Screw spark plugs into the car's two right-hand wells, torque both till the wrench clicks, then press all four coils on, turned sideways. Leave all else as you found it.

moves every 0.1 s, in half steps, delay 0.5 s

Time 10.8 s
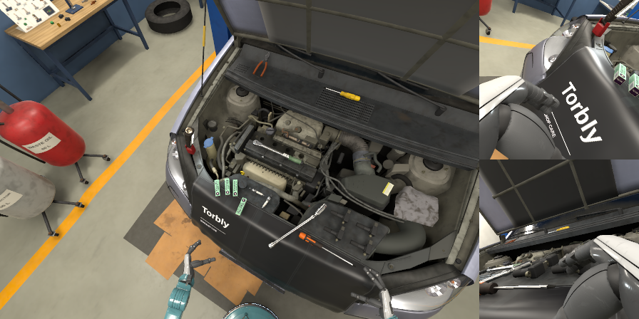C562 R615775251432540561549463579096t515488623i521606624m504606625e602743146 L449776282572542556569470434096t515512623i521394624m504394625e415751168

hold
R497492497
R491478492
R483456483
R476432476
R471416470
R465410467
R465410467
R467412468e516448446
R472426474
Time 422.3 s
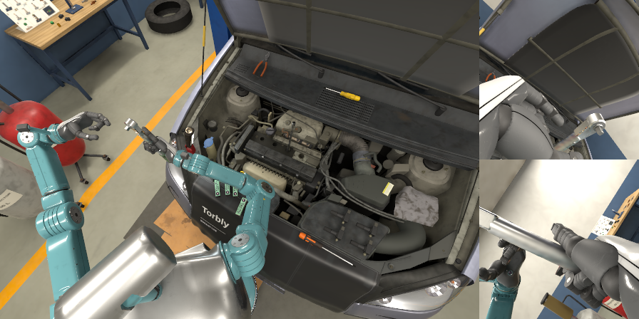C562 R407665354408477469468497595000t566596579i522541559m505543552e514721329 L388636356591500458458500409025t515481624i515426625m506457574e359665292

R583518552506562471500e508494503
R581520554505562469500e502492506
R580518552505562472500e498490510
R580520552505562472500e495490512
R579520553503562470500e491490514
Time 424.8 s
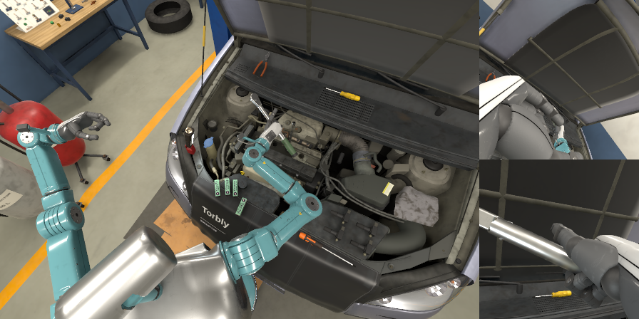C562 R534705408515555582580444523000t565596579i522541559m505543552e555708310 L388636356591500458458500409025t515481624i515426625m506457574e359665292

R599540509481512487500e500494503
R589550510482510489500
R569564512488506492500
R549572513493504495500
R528562510
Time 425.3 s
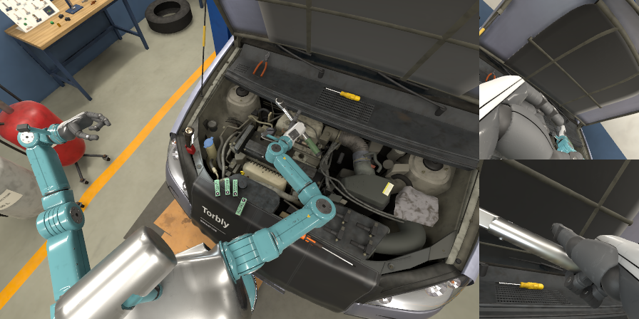C562 R563716411530566569575439526000t565596579i522541559m505543552e563699305 L388636356591500458458500409025t515481624i515426625m506457574e359665292

R512544508
R503520503
hold
R499496498
R499496498497500503500
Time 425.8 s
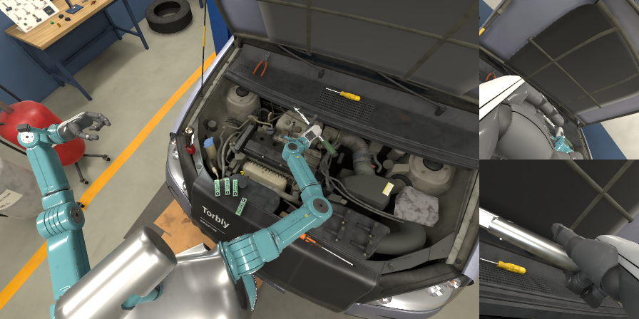C562 R585731414540571558572436528000t565596579i522541559m505543552e560703307 L388636356591500458458500409025t515481624i515426625m506457574e359665292

hold
hold
hold
R497496497497500503500
R497500497
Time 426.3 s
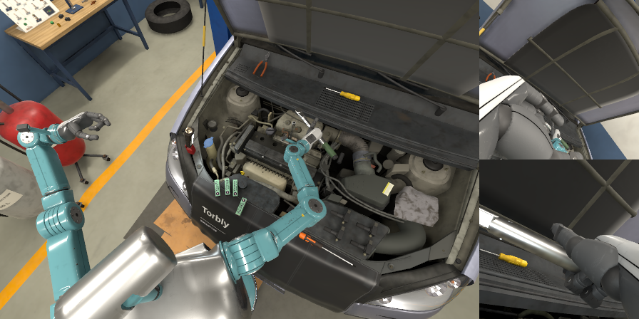C562 R587738415541571558572436528000t565596579i522541559m505543552e557708308 L388636356591500458458500409025t515481624i515426625m506457574e359665292

R499508498499500498500
R496522498499500496500
R494534500500498494500
R493542498500498494500
R493546495500498494500
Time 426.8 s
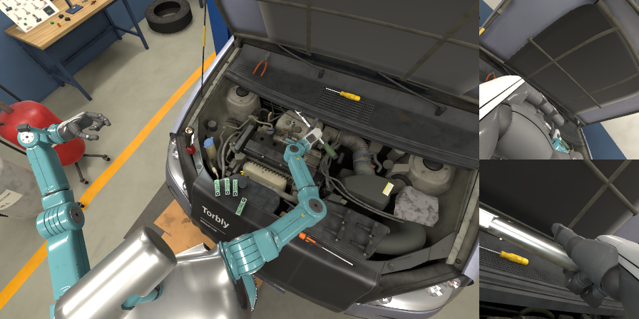C562 R587738415540572557573438529000t565596579i522541559m505543552e557707308 L388636356591500458458500409025t515481624i515426625m506457574e359665292

R489538494502498496500
R485526492502498496500
R481514487
R477504483
R474498483e511496491
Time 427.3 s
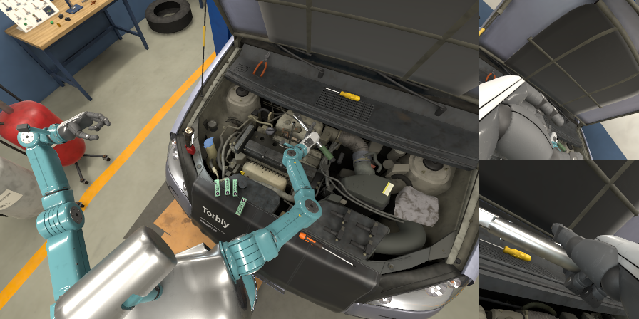C562 R586746415542570558569434529000t565596579i522541559m505543552e554712308 L388636356591500458458500409025t515481624i515426625m506457574e359665292

R471496483e510496494
R469500479e511498491
R467500478e508500491
R469500479e506502489
R469500479e505502493
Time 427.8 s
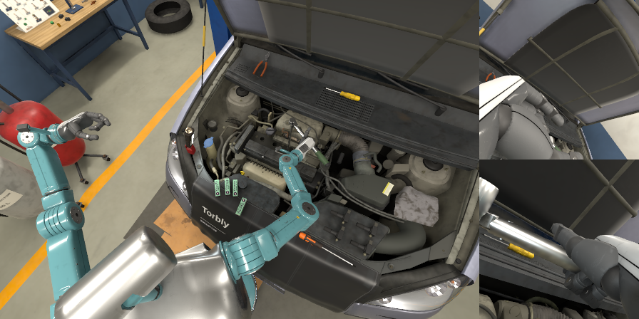C562 R582752412544568559567431529000t565596579i522541559m505543552e552716307 L388636356591500458458500409025t515481624i515426625m506457574e359665292

R469504479e503504495
R469504479e502504496
R469506479e500506494
R469506479e499508493
R473502481e500504497
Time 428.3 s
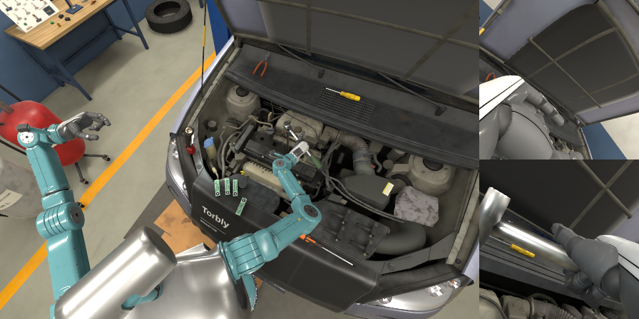C562 R574753407544567559567431528000t565596579i522541559m505543552e554716304 L388636355591500458458500409025t515481624i515426625m506457574e359665292

R478494484e503500497
R486482491e506492500
R496468498e510484502
R503456500e514478504
R504452502e517474504
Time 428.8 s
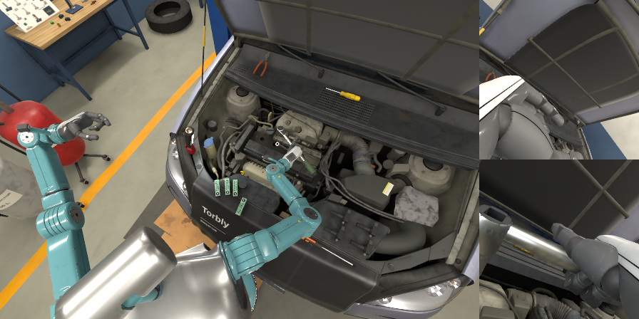C562 R566755401544568559567432529000t565596579i522541559m505543552e554718301 L388636356591500458458500409025t515481624i515426625m506457574e359665292

R504448502e517470504
R501448502e515470505
R500454500e512474505
R499466498e510480505
R499478498e505486503
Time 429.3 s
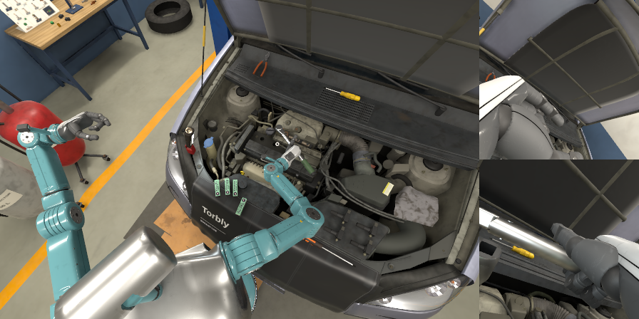C562 R564749400544568559567431529000t565596579i522541559m505543552e556716301 L388637356591500458458500409025t515481624i515426625m506457574e359665292

Re503492503
hold
hold
hold
hold
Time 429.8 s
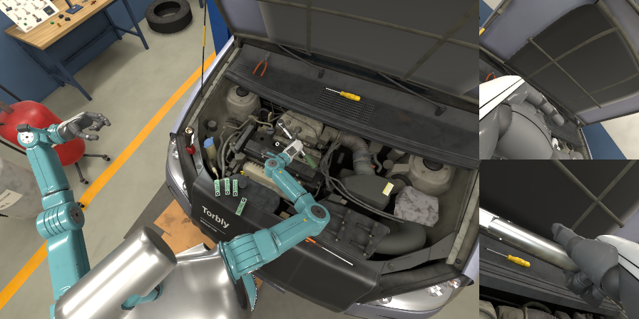C562 R564739401544568559567432529000t565596579i522541559m505543552e560710301 L388636356591500458458500409025t515481624i515426625m506457574e359665292

Re491524492
Re481550482
R499496498e473562478
Re466564479
Re457564482
Re450562483
